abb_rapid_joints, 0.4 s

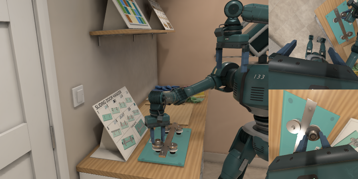R joints 71 12 -56 62 -122 105 137, 578 -99 79, 0 1 -100, 99 -12 0, 40. L joints 156 25 -123 83 -35 102 -135, 389 148 434, 0 0 -100, 0 -100 0, 110. Torso joints 381. Base. Camera 1065 803 570, -38 -90 -23, -92 40 -5
T_ROB_R: MoveAbsJ [70.7,11.7,-55.6,62.2,-121.6,105.4,137.4], vmax, fine, tool0;
T_ROB_R: g_MoveTo 40.4;
T_ROB_L: MoveAbsJ [155.9,25.3,-123.2,82.8,-34.6,101.9,-134.6], vmax, fine, tool0;
T_ROB_L: g_MoveTo 110.0;
Set_torso [381.2];
Set_base [0.0,0.0,0.0];

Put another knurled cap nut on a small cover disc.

T_ROB_R: MoveAbsJ [73.8,18.7,-58.6,71.9,-113.6,108.2,141.1], vmax, fine, tool0;
T_ROB_L: MoveAbsJ [155.9,25.3,-123.2,82.9,-34.6,101.8,-134.6], vmax, fine, tool0;
Set_base [-0.1,-0.1,0.0];
